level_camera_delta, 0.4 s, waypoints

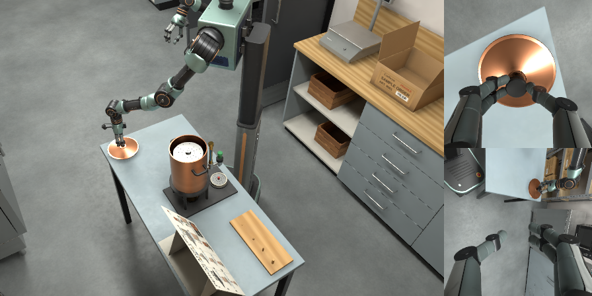R -246 1157 1915, -36 82 -45, -62 -57 -54, 35, tips 0 -27 145, 12 25 147, -12 25 147. L -506 1520 1467, 0 100 -1, -12 1 99, 27, tips 0 21 145, 12 -21 146, -12 -24 146. Base. Camera 2363, 2 73 69, 100 -3 0

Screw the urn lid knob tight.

R500500500500500500501t500500500i500501500m500501500 L502500499500601499485t500486495i500511497m500512497 B500500500
